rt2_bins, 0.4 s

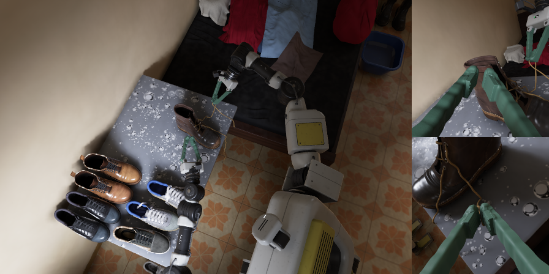R 651 -591 117, 29 59 -75, 79 -59 -16, 2. L 667 -307 219, 47 -88 3, -75 -42 -50, 7. Camera 352 135 1540, 17 -34 -93, -93 -38 -4

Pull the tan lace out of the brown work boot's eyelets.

0 174 144 102 110 119 171 254 128 128 128 128 128 128 237
